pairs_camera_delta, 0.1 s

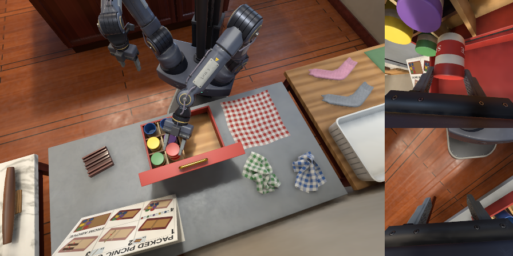R -286 -289 901, 2 38 92, 95 28 -13, 70. L -80 88 803, -26 91 32, 94 32 -14, 57. Base. Camera 1730, -2 -38 -93

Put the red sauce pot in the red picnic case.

R: position x=+0 y=+0 z=+0 | L: position x=+0 y=+2 z=+4 grip=-10 | base forward=+0 left=+0 turn_left=+0.0
